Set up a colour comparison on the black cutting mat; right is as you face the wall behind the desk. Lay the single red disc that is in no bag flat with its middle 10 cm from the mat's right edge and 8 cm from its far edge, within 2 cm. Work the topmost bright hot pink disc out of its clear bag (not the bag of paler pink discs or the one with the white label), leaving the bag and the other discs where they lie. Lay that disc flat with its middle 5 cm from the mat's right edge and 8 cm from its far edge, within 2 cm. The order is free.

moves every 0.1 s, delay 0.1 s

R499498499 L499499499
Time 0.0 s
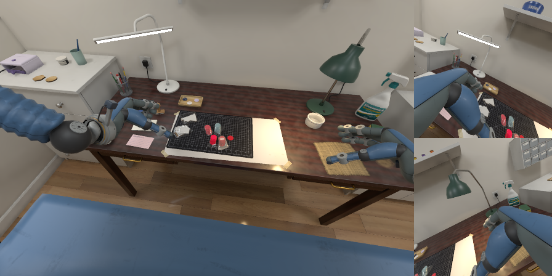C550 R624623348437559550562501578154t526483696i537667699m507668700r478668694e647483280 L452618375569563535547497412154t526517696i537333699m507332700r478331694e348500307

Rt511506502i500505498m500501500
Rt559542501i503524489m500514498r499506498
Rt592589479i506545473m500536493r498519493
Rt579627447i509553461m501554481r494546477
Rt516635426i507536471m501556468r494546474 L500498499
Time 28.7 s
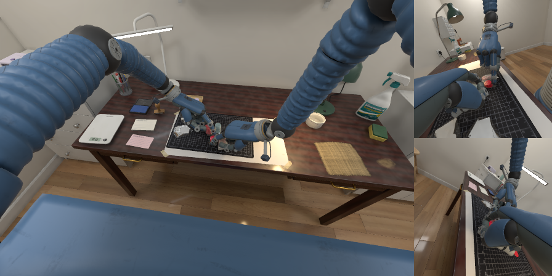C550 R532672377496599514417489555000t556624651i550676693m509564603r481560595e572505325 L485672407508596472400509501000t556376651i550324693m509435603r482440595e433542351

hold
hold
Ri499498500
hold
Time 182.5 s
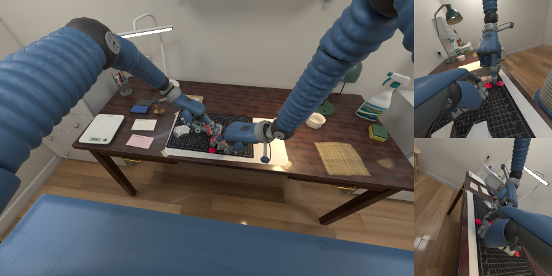C550 R531672374498599513417491555000t556624651i550676694m509564603r481560595e571504325 L486671404509596472400509501000t556376651i550325693m509435603r482440595e433538351

R501499499 Li500501501
R501499500
hold
R501499501
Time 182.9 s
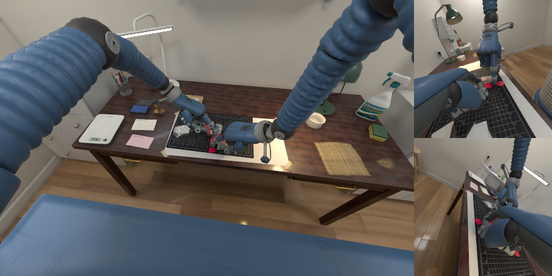C550 R532672375498599513417491555000t556624651i550676694m509564603r481560595e572504325 L486671404509596472400509501000t556376651i550325693m509435603r482440595e433538351

R500498501
R500498502
R501498502
R501498503
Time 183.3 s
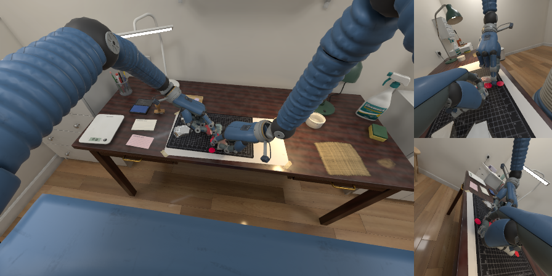C550 R532672376498599513417491555000t556624651i550676694m509564603r481560595e572504325 L486671404509596472400509501000t556376651i550325693m509435603r482440595e433538351

R501498503
R501497503
hold
hold
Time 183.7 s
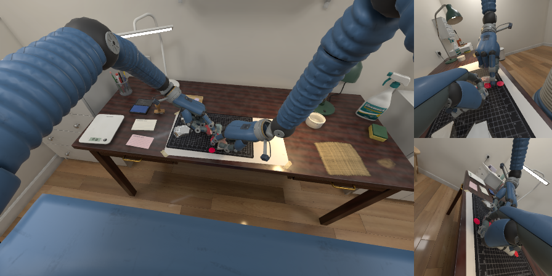C550 R532671377498599513417491555000t556624651i550676694m509564603r481560595e572504325 L486671404509596472400509501000t556376651i550325693m509435603r482440595e433538351

Ri500500499
L500499498
Ri499500499
hold
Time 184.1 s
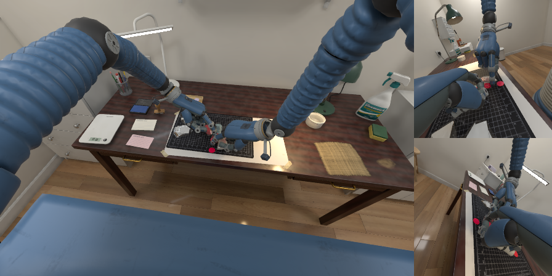C550 R532671377498599513417491555000t556624651i550676693m509564603r481560595e573504325 L486671404509596472400509501000t556376651i550324693m509435603r482440595e433538351

Ri500500501
Ri500499501 Li500501500
Ri500500501
hold
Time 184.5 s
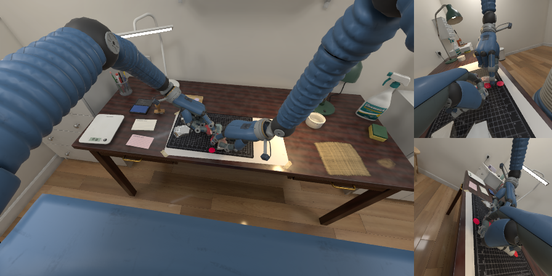C550 R532671377498599513417491555000t556624651i550675694m509564603r481560595e573504325 L486671404509596472400509501000t556376651i550324693m509435603r482440595e433538351

hold
hold
R500499497i499501499 L500499497i499501501
R499499496 L499498496
R499499495i499500499 L499498495
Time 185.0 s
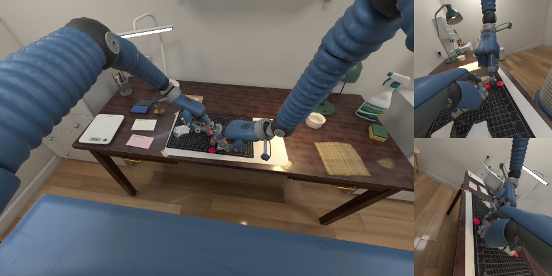C550 R532671377498599513417491555000t556624651i550676693m509564603r481560595e573504325 L486671403509596472400509501000t556376651i550324693m509435603r482440595e433538351

R499499495 L498498495
R499499495i500499500 L499498494
R499499495 L499498494
R499498495
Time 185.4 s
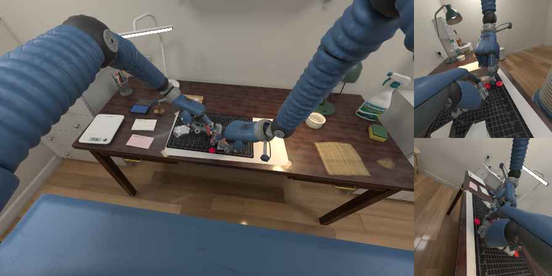C550 R531671376498599513417491555000t556624651i550676693m509564603r481560595e572504325 L485671403509596472400509500000t556376651i550324693m509435603r482440595e433537351

hold
Li501502500
hold
hold
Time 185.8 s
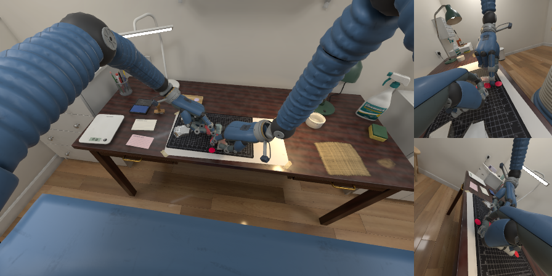C550 R531671375498599513417491555000t556624651i550675693m509564603r481560595e571503325 L485671402509596472400509500000t556376651i550325693m509435603r482440595e433536351

Ri500500501
hold
hold
Li500500501
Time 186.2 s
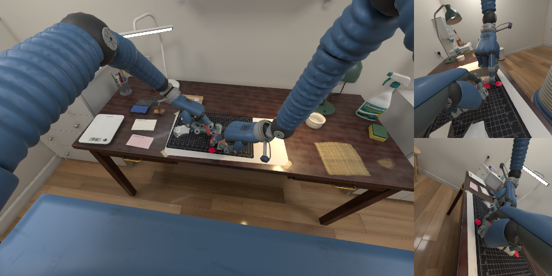C550 R531671375498599513417491555000t556624651i550676694m509564603r481560595e571503325 L485671402509596472400509501000t556376651i550325693m509435603r482440595e433536351

hold
hold
hold
Ri501500499
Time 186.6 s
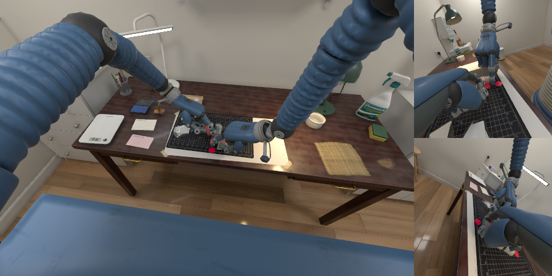C550 R531671375498599513417491555000t556624651i550675694m509564603r481560595e571503325 L485671402509596472400509501000t556376651i550324694m509435603r482440595e433536351

Li500500499
hold
hold
Li499500500
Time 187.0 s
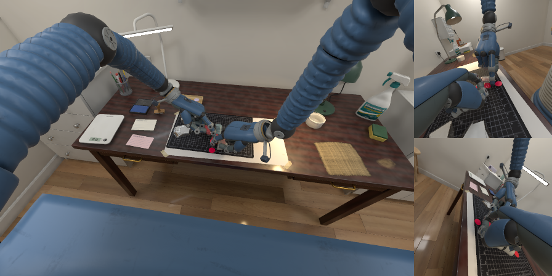C550 R531671375498599513417491555000t556624651i551675693m509564603r481560595e571503325 L485671402509596472400509501000t556376651i550324693m509435603r482440595e433536351

Ri499500500
hold
Li500501501
hold
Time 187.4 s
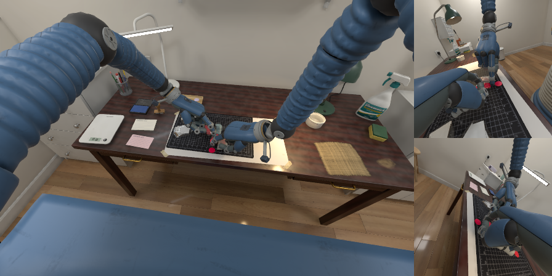C550 R531671375498599513417491555000t556624651i550675693m509564603r481560595e571503325 L485671402508596472400509501000t556376651i550324693m509435603r482440595e433536351

hold
hold
Li500501500
hold
